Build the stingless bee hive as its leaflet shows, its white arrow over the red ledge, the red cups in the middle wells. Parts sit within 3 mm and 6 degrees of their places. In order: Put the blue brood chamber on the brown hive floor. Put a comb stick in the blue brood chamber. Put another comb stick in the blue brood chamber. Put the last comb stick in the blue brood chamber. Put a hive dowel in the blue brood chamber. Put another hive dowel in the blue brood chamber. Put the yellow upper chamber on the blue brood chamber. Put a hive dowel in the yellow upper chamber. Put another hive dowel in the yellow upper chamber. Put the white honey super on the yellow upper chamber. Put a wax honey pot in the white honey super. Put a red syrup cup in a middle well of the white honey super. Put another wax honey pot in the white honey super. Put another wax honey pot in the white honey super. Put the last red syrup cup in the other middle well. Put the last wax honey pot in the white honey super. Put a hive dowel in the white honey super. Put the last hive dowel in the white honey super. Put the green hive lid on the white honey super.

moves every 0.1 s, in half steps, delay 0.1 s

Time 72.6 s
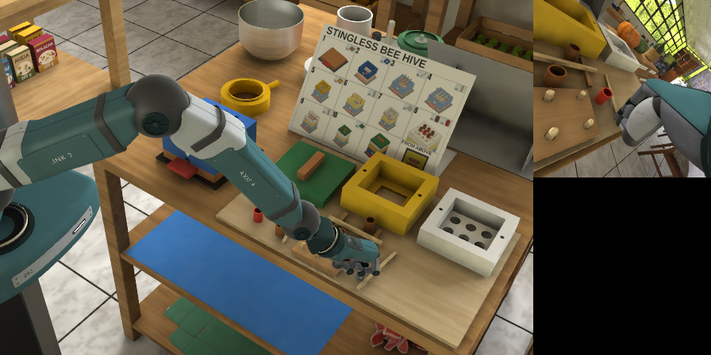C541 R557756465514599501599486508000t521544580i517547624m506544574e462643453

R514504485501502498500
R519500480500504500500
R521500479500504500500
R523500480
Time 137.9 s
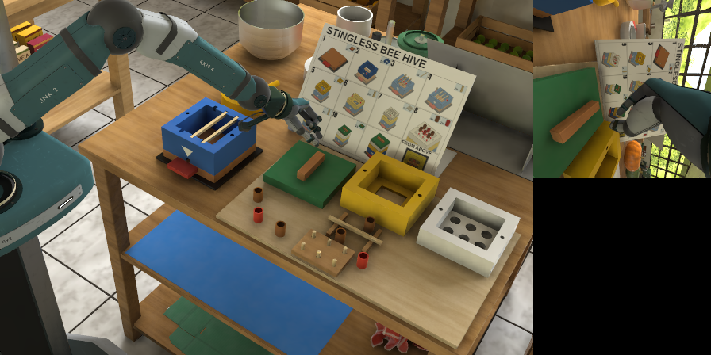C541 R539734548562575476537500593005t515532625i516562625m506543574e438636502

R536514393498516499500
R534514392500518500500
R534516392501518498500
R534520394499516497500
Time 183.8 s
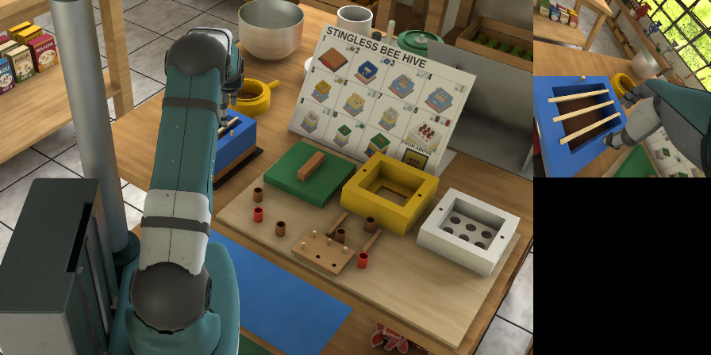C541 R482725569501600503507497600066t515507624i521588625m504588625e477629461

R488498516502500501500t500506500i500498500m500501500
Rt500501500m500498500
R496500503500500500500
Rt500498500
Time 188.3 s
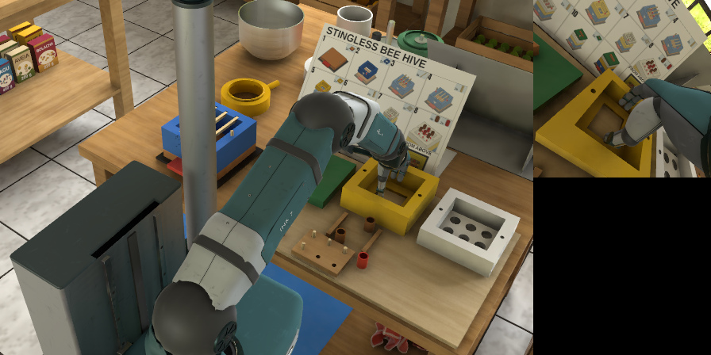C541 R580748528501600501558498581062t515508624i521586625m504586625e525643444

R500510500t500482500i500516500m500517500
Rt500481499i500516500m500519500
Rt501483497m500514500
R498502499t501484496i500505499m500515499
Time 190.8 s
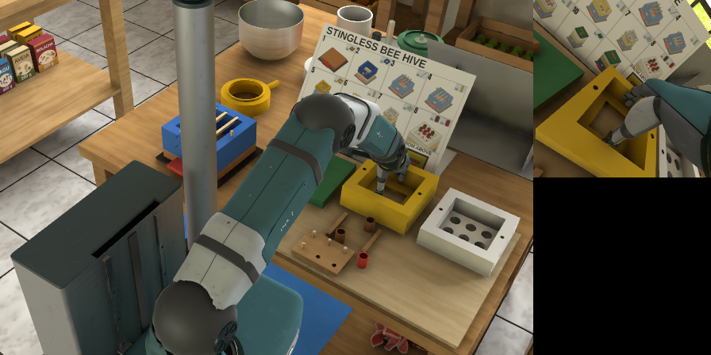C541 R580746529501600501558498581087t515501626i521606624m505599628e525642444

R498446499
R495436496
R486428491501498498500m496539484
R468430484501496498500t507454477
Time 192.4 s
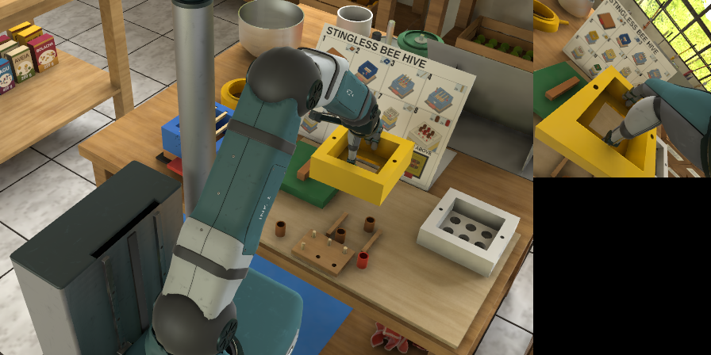C541 R559717519501600502551498586087t516501626i521605624m504598628e509615429

B493500501
B484500500
Rt508454476 B473500499
Rm496540483 B464500499
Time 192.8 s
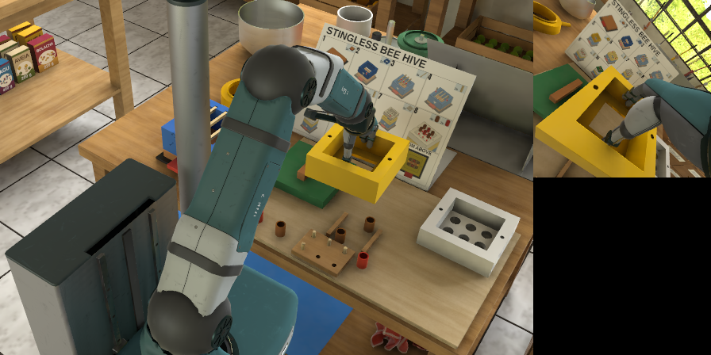C541 R553717522501600502551498586087t516500626i521605624m504598628e504615432

B456500500
Rt507454476 B449500500
B442500500
Rm497540483 B436500500
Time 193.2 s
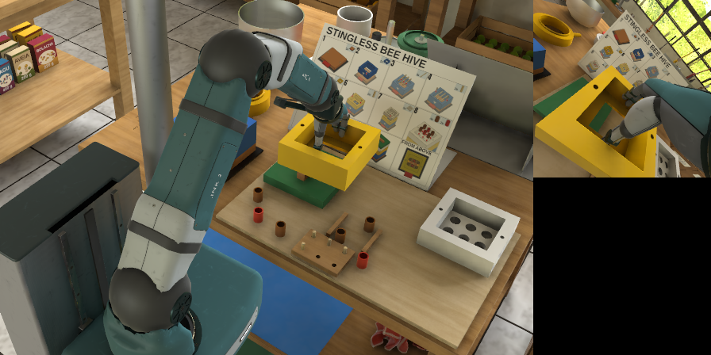C541 R536717533501600502551498586087t517501626i521605624m504598628e487615443

B432500501
B429500501
Rt506454476 B427500501
B426500501
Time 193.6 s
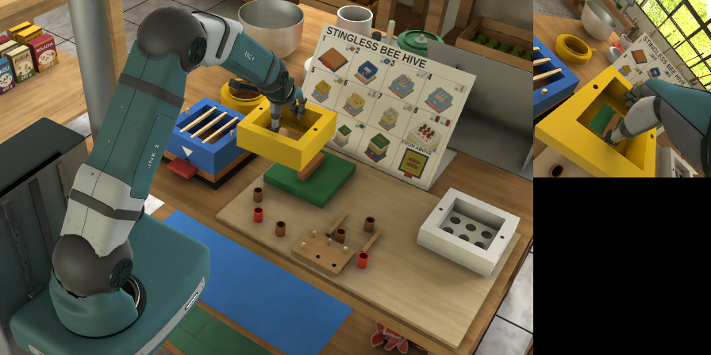C541 R511717549501600502551498586087t517501626i521605624m504599628e462615459

Rt505454476 B427500501
Rt504454476 B429500501
B433500501
Rt503455476m496540483 B437500501
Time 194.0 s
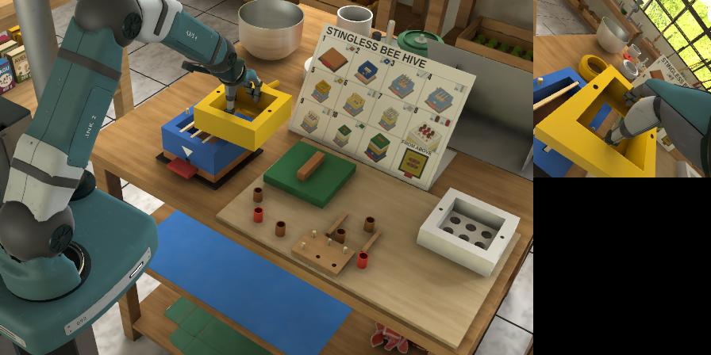C541 R486717565501600502551498586087t516500626i521605624m504599628e437615474

B442500500
Rt503455476 B449500500
B457500500
Rt504455477 B465500501
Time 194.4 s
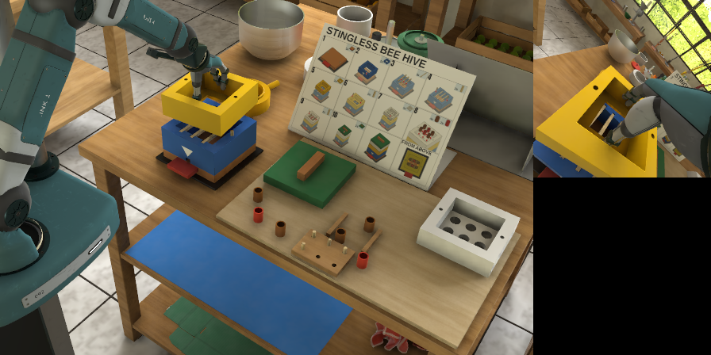C541 R468717577501600502551498586087t514500626i521605624m504599628e419615486

B474500501
B484500500
Rm496540483 B493500500
B499500505
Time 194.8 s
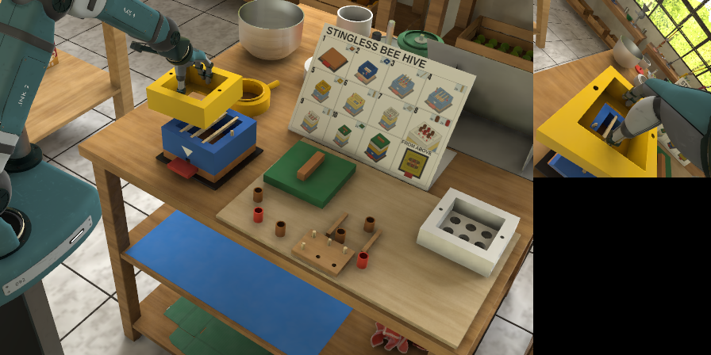C541 R461717581501600502551498586087t514500626i521605624m504599628e412615490

Rm497541483 B501500510
Rt504456477 B500500510
hold
hold
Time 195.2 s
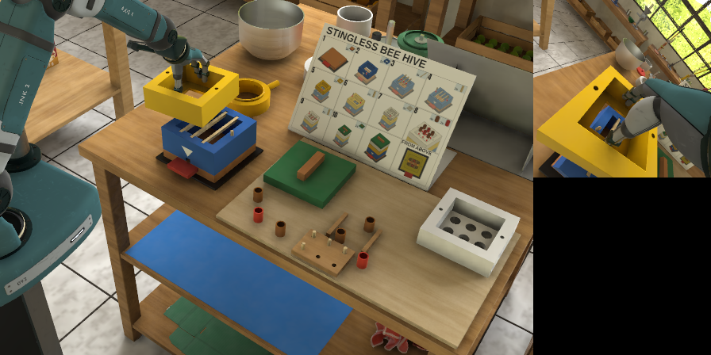C541 R458717583501600502549498587087t513501626i521606624m504600628e412615491

Rm497539483
Rt506455478
hold
Rm498538483
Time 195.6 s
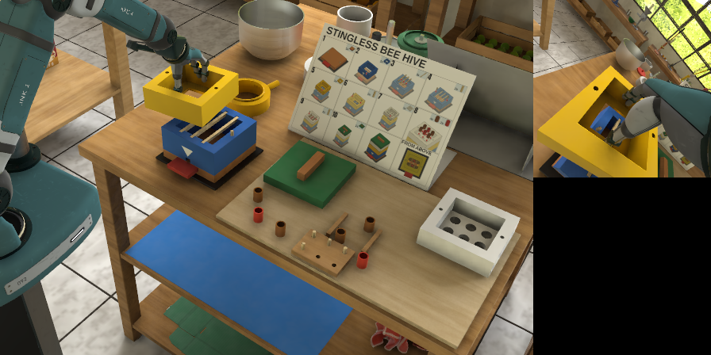C541 R459717583501600502549498587087t513501626i521606624m504600628e412615491

Rt506455478
hold
Rm498537484
hold
R502498496
R511498487500504500500m497537484
R521496475500508500500
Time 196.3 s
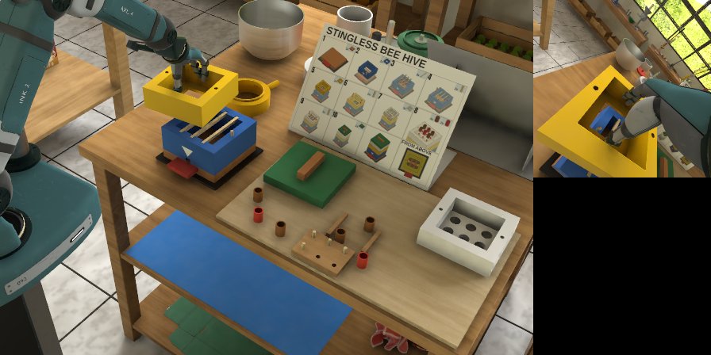C541 R459717582501600502549498587087t513501626i521606624m505600628e412615491

R532494462501512503500m497536484
R540496455501514503500
R540500455501514503500
R534506461500510500500
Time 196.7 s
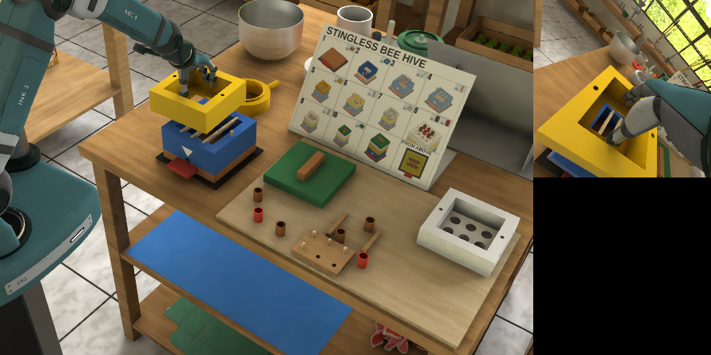C541 R465717575499600502556498583087t513501626i521606624m504599628e414613487

R524510474500506500500
R515510483500504500500t506455477
R509504491
hold
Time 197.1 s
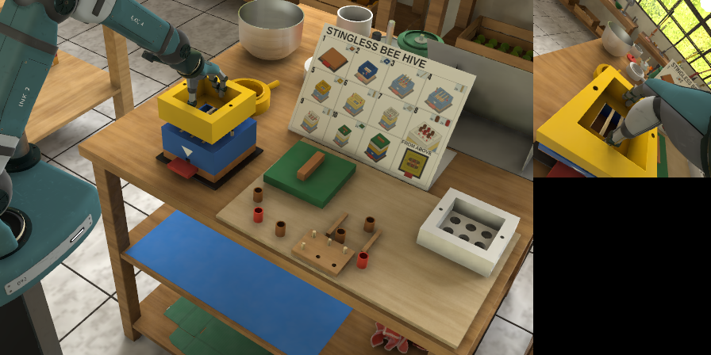C541 R470720570499600503560498580087t513500626i521605624m504599627e416614486

R501496498m497538484
hold
R500498500
R500500500
R500502500m496538484
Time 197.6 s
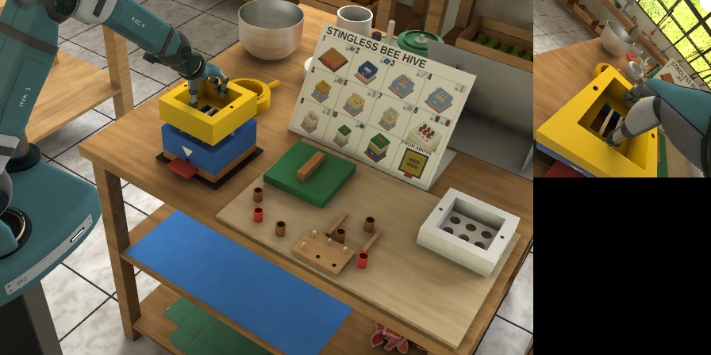C541 R470720570499600503560498580087t513500626i521605624m504598627e416614487

R500504500t506456478
R500506500m496539484
R501506498m497539484
R501506498
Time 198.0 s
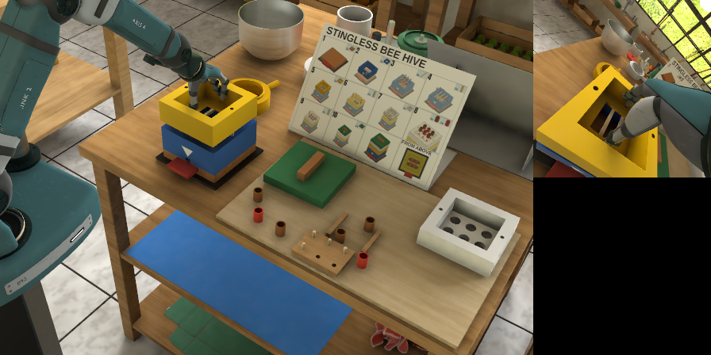C541 R470722570499600503560498580087t514500626i521605624m504599627e416615487

R501508498t506456478
R498508499
R498508499t506457479
R501508498t507457479
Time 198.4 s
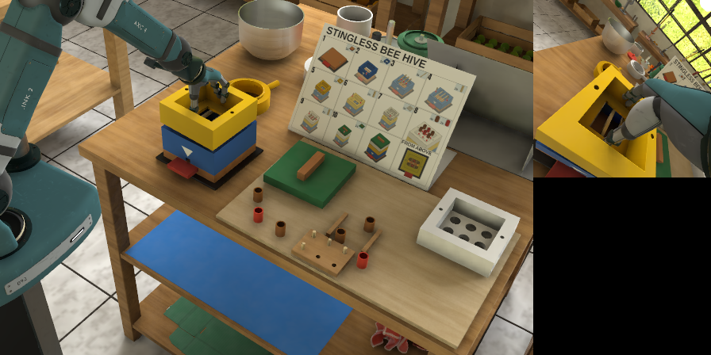C541 R470724570499600503560498580087t514500626i521605624m504599627e417616488

R501506498m498539484
R500506500t507458480
R498502499t507458480
Rt508458480
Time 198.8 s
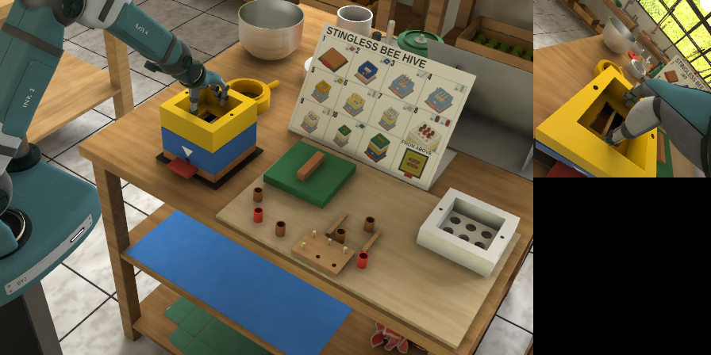C541 R470726570500600503560498580087t515500626i521605624m504599628e417616489

hold
hold
R500500500t503483494i500494501m499514495
R502500501t501498497i500488501m499498497
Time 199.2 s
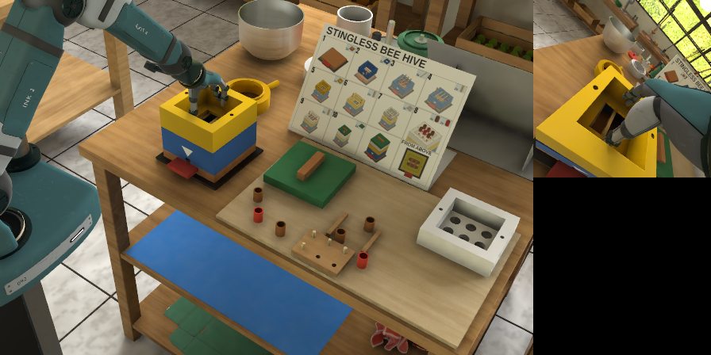C541 R470726570499600503560498580087t515501626i521605624m505599628e417616489

R503500504t500502498i500488501m499494498
Rt499503498i500492499m500490499
R502500501t499499499i500492499m500495500
R502502501t499501500i500497500m500495500
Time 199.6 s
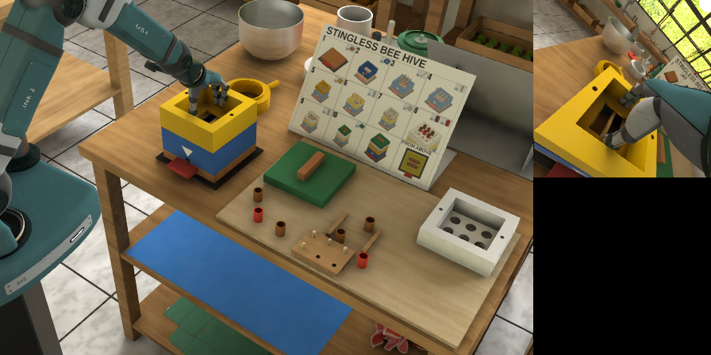C541 R471725571500600503560498580070t516506624i521591626m504589625e418616489

Rt500502500i500496500
Rt500510500i500496500m500496499
Rt500502500i500498500m500499500
R500498500t500506500i500496500m500497500
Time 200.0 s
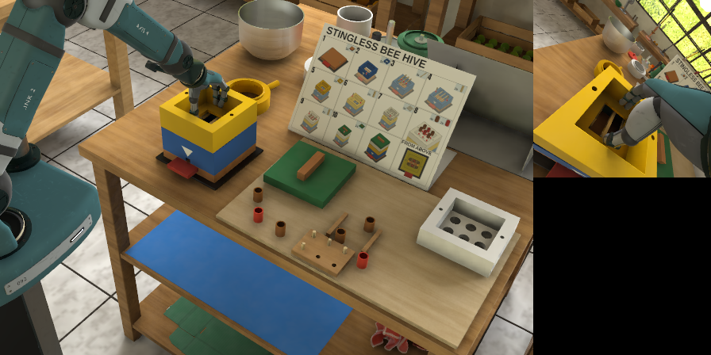C541 R471726571499600503560498580060t515510624i521585626m504585625e418617489

R500492500t500497500i500501500m500501501
R500482500m500501500
R500470500
R500460500
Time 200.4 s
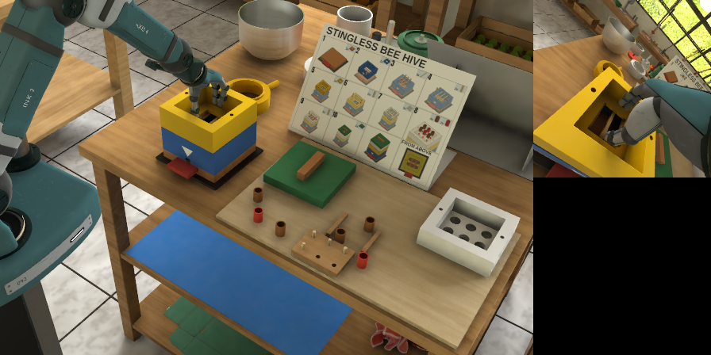C541 R471723571499600503560498580061t515509624i521585626m504585625e417615488

R498460499
R498464499
R500470500
R500478500
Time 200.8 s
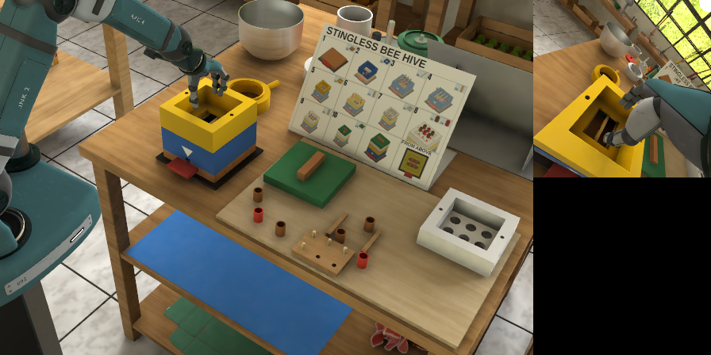C541 R471716571499600503560498580062t515508624i521586626m504586625e415612485

hold
R500496500
hold
hold
Rt500499500i500501500m500499500
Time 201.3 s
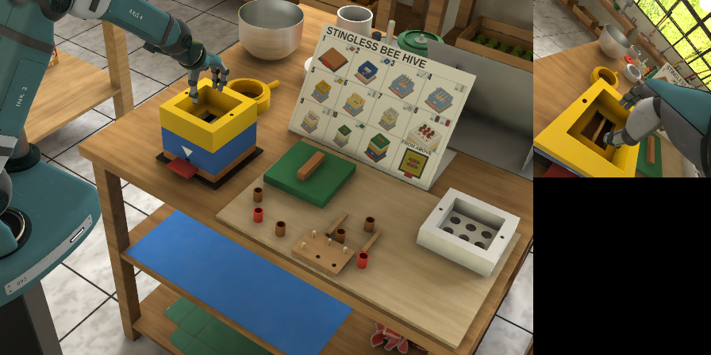C541 R471714571499600503560498580062t515508624i521586626m504586625e414612485

Rt500495501i499506501m500489498
Rt500488500i497512500m501467479
Rt500483499i495514499m501461461
Rt500485498i495513497m501472456
Rt500490498i497509498m500489470
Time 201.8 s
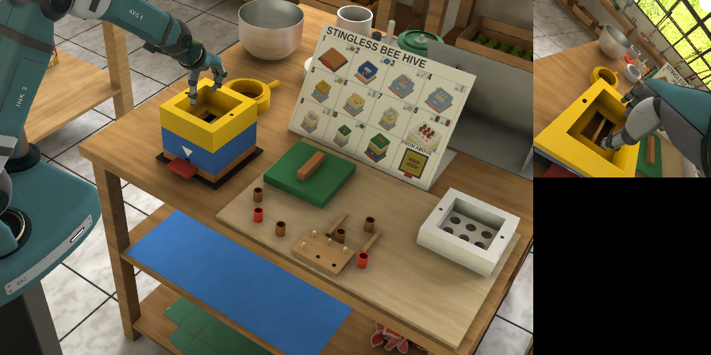C541 R471714571499600503560498580065t515494624i517599625m505549596e414612485

Rm501498487
Rm501500495
hold
hold
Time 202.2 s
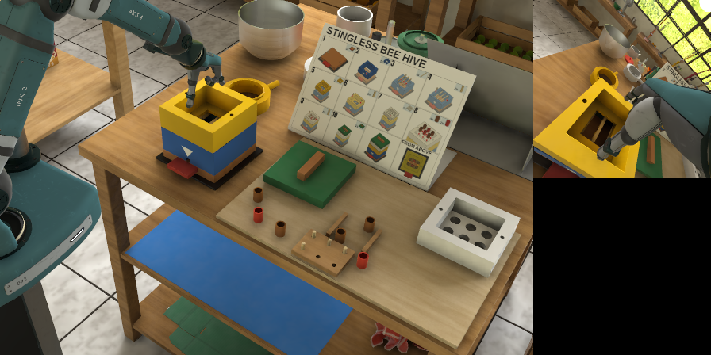C541 R471714571499600503560498580072t515488623i515606623m506544574e414612485

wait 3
R509498486500504500500t500513502i500486502
R519498469500506500500t500517500i500483500
R533498449500510500500t500515498i500485497
R543500434500514500500t500510493i500488487
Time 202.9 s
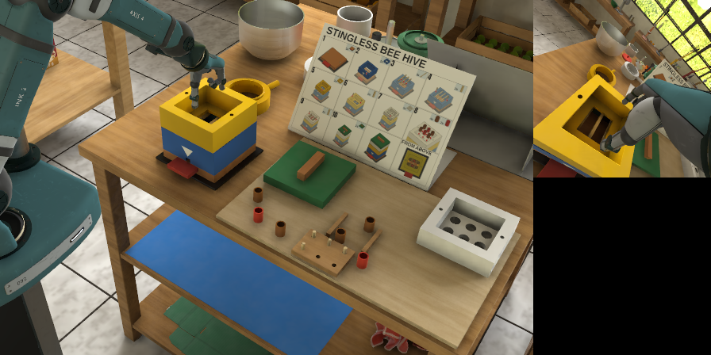C541 R474713566500600503563498577048t515503623i515589624m506544574e415611482

R554500420500518500500t501511486i501488484
R561504410498520499500t501510485i501489487
R564516404498520499500t501511489i501490494
R563528406498520499500t501512495i501491499
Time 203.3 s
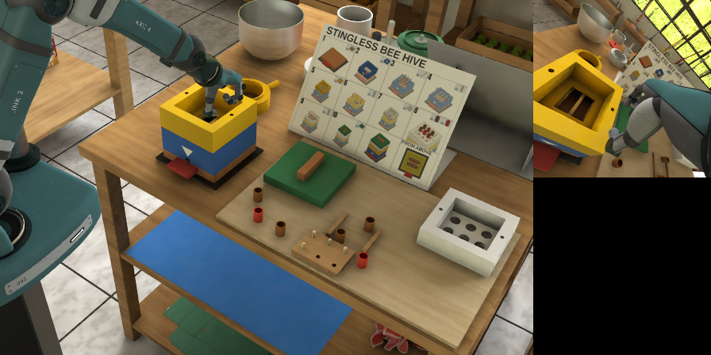C541 R486715548500600503573498568028t516516608i516575608m506544574e418609476

R563538406498520499500i502489500
R563544406498520499500t501510499i501495500
R562544408498520499500i501495500
R562546408497520501500t501505500
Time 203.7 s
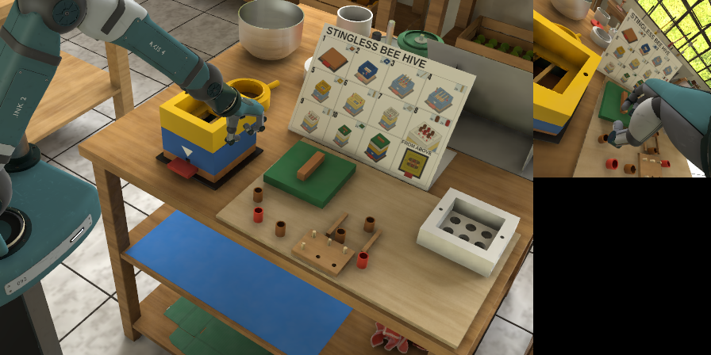C541 R498723530500600502582499557012t517528606i518566608m506544574e424611472

R562544408497520501500t499496499i500495498m500500499
R562544408498520499500t500498500i500499500m500499500
R562544408498520499500t500499499i500498499
R561546407498520499500t501506498i501495498m500500498
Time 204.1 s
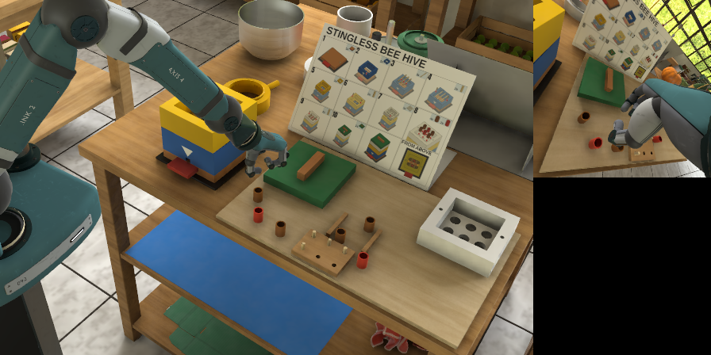C541 R511732512500600501589500545011t517527606i518562607m506543574e434615468

R561546407498520499500t500501500i500499500m500501500
R560544409498520499500t500503499i500498499m500500499
R554540417498518499500t500500501i499504501m500500502
R548536428499516497500i499503501m500500501
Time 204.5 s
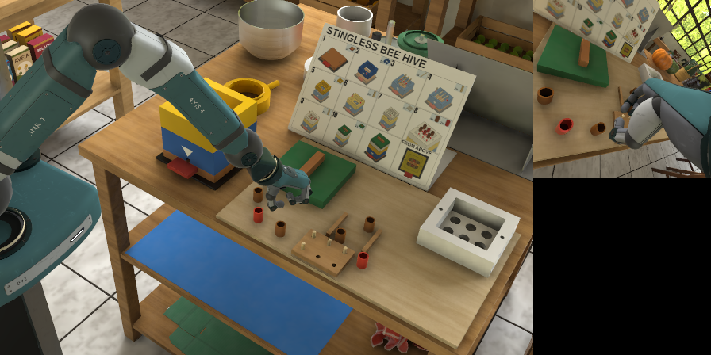C541 R522742495500600500595500532006t518531605i518560606m506543573e443621463

R537534442499512497500
R526536455500508500500
R516532472500504500500
R509524486500502500500
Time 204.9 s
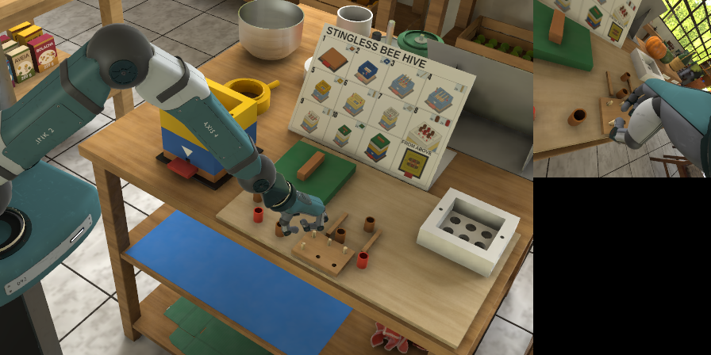C541 R528749486500600500597500526008t518531606i518563608m506544574e449627461

R503514495
hold
hold
hold
R501512498
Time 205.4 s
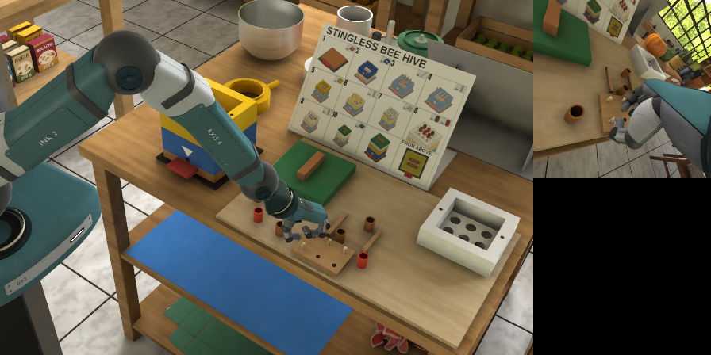C541 R529751485500600500597500526008t518531606i518563608m506544574e450628461

R502522496
R502526496
R501520498501500498500
R500512500
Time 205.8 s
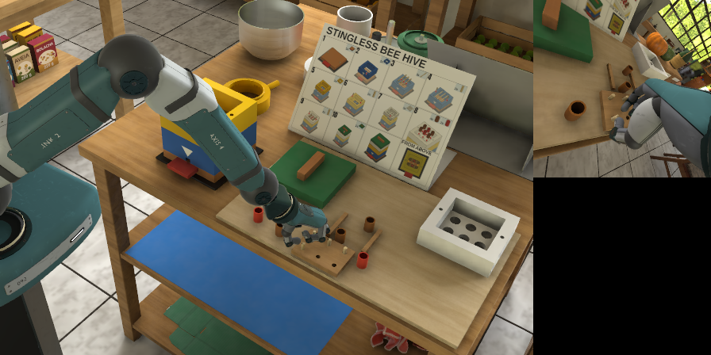C541 R529755485500600500597500525008t518531606i518563608m506544574e452631461

hold
R500500500
Rt500504500i501495500
hold
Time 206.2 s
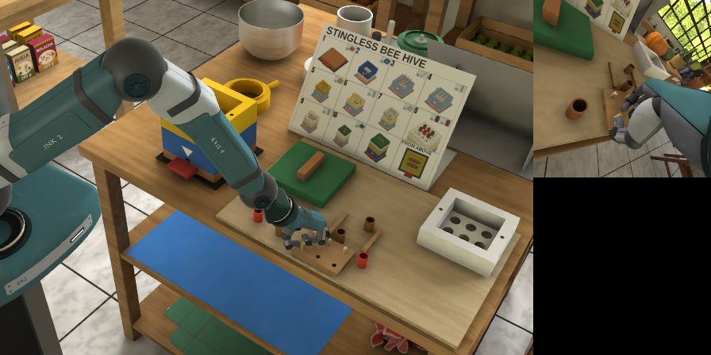C541 R529756485501600500597499525007t518531606i518562608m506544574e452632461

Rt500504500i501495500
Rt500503500i500495500
Ri500495500
Rt500502500i500495500
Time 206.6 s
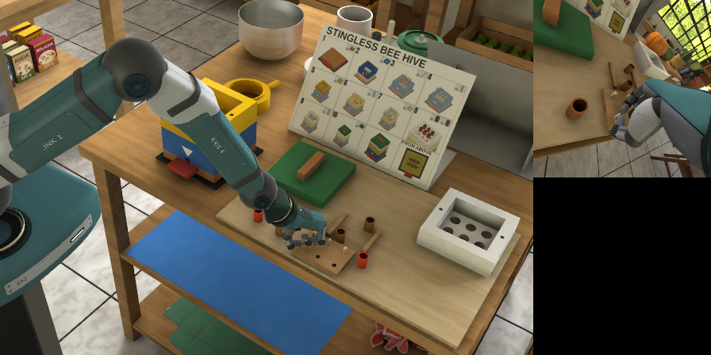C541 R529756485501600500597499525000t518536606i519556608m506544574e452632461

Rt500498500i500499500
Rt500500499i500498498m500500499
Rt501502498i501498498m500500497
hold
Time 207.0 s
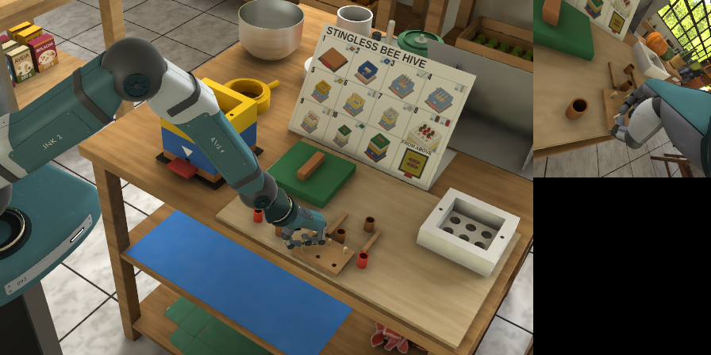C541 R529756485501600500597499525000t518535606i519554607m507544573e452631461

Rt500503499i500497499m500500497
Ri500497499m500500497
Rm500500497
R500500500t500503499m500500497
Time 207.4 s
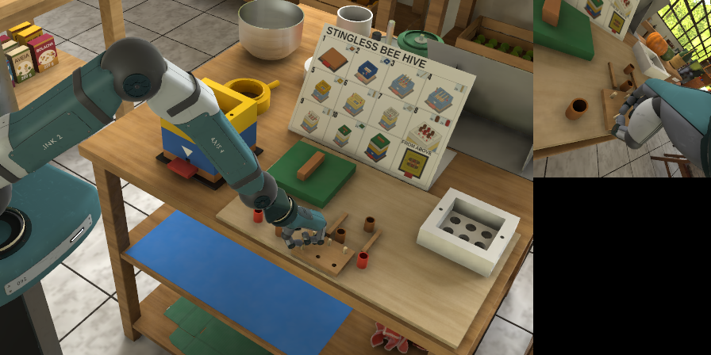C541 R529756485501600500597499525000t518536605i519554607m507544569e452631461

R500496500m500500497
R500490500m500500497
R500482500
R498476499m500501498
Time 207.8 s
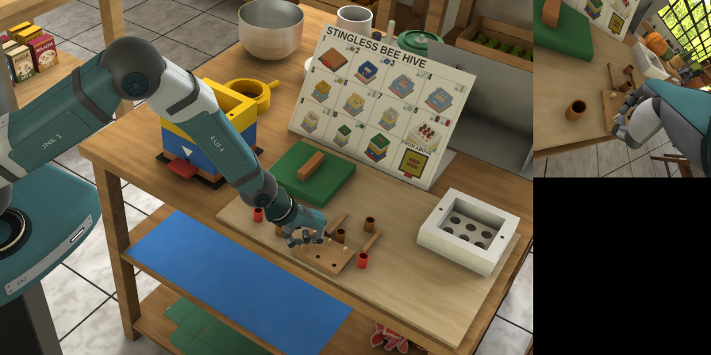C541 R529754485501600500597499525000t518536606i519554608m507544566e452630461

R495470506500498500500
R489464514500496500500
R475460533500492500500
R463458549499488502500
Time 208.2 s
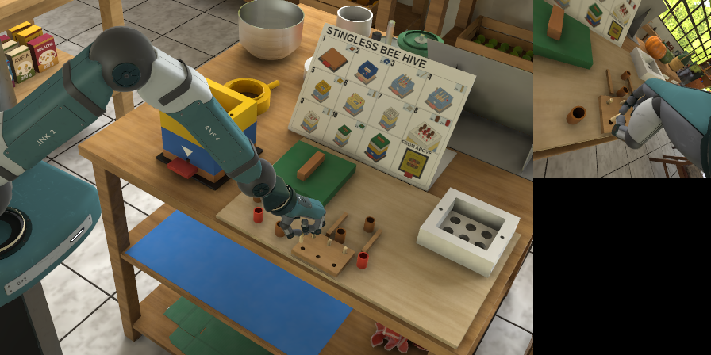C541 R527747488501600500596499528000t518536606i519554608m507545565e447625461

R453456566499484502500
R445454578500482500500
R440452582500482500500
R438452583502482501500
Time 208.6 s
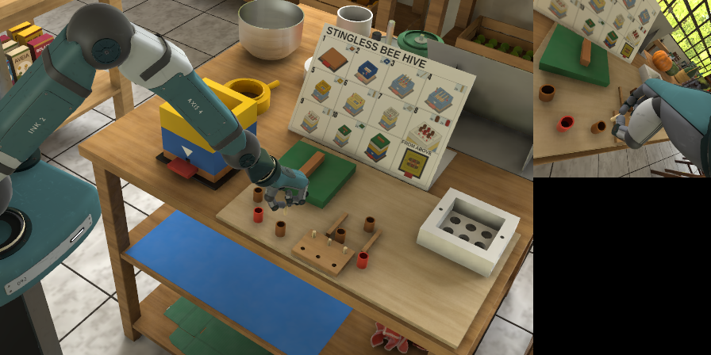C541 R516737503501600500592499540000t518536606i519554608m507545565e438618466

R439452584501480503500
R439454584499480502500
R438452586500480500500
R438452586500480500500
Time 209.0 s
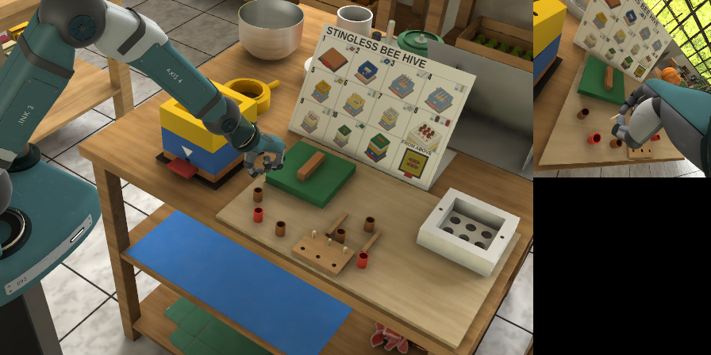C541 R504728519501600500585500552000t518536606i519554608m507545565e428612469

R438452586500480500500
R438452586500480500500
R437452585500480500500
R437454585500480500500
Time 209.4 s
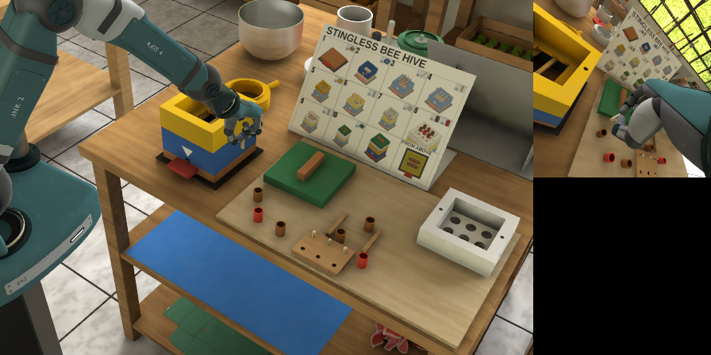C541 R492718536501600500577499564000t518536606i519554608m507545565e420608472

R436464587499480502500
R434474590499480502500
R433488592500478500500
R430496593502478501500
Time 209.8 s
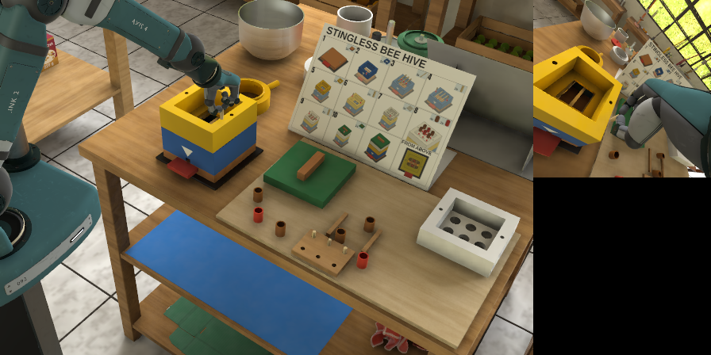C541 R479712553501600499566500575000t518536606i519554608m507545565e415608476

R430498593502480501500
R432500589502480501500
R438500581500482500500
R445502571500484500500
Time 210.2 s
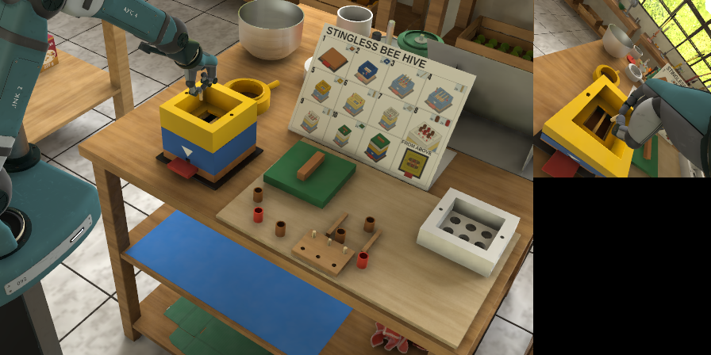C541 R466712571500600499555500584000t518536606i519554608m507545565e412611484

R454506558502488501500
R463512544502492501500
R475516528502494501500
R486518515
